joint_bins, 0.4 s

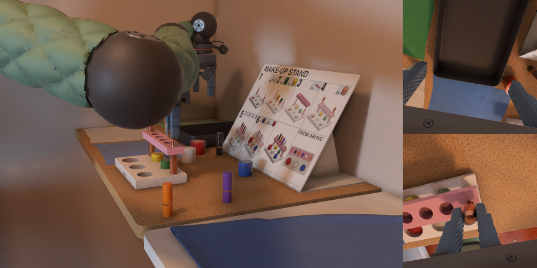R joints 68 52 -75 124 -103 95 -110, 625 -195 129, 0 0 -100, 0 -100 0, 19. L joints 58 28 -44 91 58 -116 44, 859 174 174, 0 0 -100, 0 -100 0, 110. Torso joints 681. Base. Camera 282 -1177 354, 38 90 -22, 92 -39 0

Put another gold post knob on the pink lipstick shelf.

127 128 128 128 127 128 128 0 128 128 128 128 128 128 128 255 128 128 128 128
